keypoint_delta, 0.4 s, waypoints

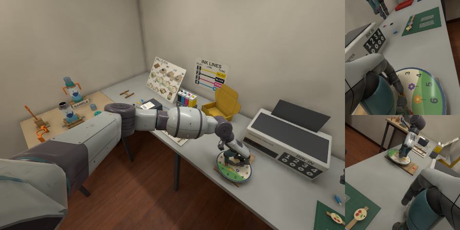R 740 580 233, -8 99 -9, -84 -2 55, 27, tips 22 25 153, 22 90 155, 9 54 93. L 328 679 381, -2 99 -12, -98 0 20, 3, tips 25 -41 133, 27 -72 135, 9 -55 79. Base. Camera 717, 0 66 75, 100 0 0

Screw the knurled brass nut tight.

R501501501503499497495499502t500500500i500500500m500500500 L511501495494499518473499499t499492497i501506497m500500500 B500500500
